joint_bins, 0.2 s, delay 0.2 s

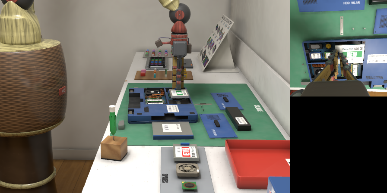R joints -9 35 31 77 0 37 -7, 658 101 79, -1 0 -100, 27 -96 0, 5. Torso joints 299. Base. Camera 939 -1521 511, -24 93 -28, 97 25 -1

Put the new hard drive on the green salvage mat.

128 127 128 128 128 128 128 0 128 128 128 128
